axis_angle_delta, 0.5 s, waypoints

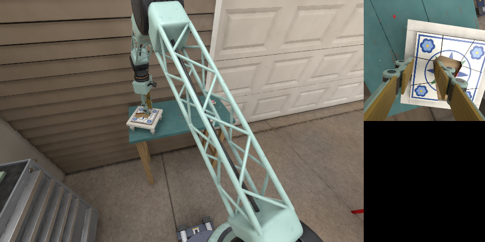R 935 209 112, 0 0 -100, -89 46 0, 47. Camera 59 189 800, 70 -18 -69, -26 -97 0

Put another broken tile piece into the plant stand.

position: 0.0 0.0 0.0; gripper: 6.2
